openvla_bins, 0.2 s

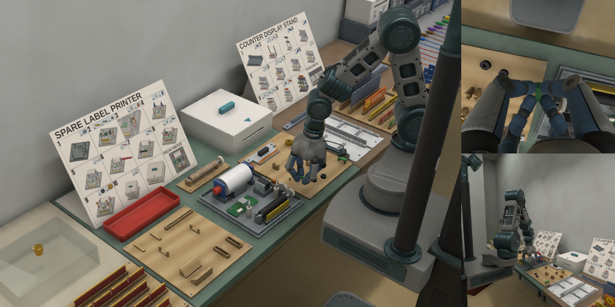R 220 69 1768, -10 79 61, -96 9 -27, 15, tips 0 -17 156, 17 0 156, 0 17 157, -17 0 157. Base. Camera 1130, 2 -82 -58

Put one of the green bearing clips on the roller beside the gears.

105 129 98 128 152 143 1 128 128 128 128 128 128 128 128 128 128 128 128 128 128 128
